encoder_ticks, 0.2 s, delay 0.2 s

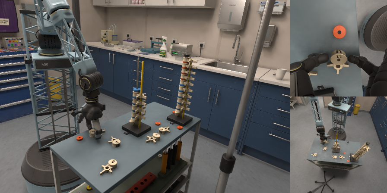R joints 7 52 20 107 -34 29 -148, 675 89 12, -4 0 -100, -100 -6 4, 51, tips 0 -38 160, 30 125 156, 0 36 162, -30 124 157. Torso joints 570. Camera 1521 -140 557, -79 49 -36, 50 86 6
2133,2643,2274,3264,1666,2376,367,51,0,-38,160,30,125,156,0,36,162,-30,124,157,570

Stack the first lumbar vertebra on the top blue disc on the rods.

2133,2645,2275,3264,1661,2374,372,43,0,-32,158,30,125,156,0,31,160,-30,125,157,571
